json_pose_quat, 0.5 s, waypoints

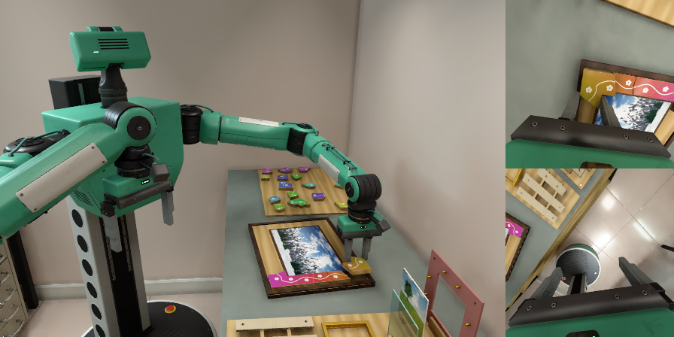R 448 -226 292, 0 -1 -100, 0 -100 1, 110. L 693 274 56, 0 0 -100, -70 -71 0, 38. Base. Camera 981 -581 638, -57 75 -35, 80 60 -1
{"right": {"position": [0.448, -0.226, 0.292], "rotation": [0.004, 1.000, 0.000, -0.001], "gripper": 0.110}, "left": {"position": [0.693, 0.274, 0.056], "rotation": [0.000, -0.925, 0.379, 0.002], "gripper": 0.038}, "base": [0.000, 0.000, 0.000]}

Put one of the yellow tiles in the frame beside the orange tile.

{"left": {"position": [0.695, 0.271, 0.053], "rotation": [-0.001, -0.924, 0.381, 0.001], "gripper": 0.028}, "base": [0.000, 0.000, -0.001]}
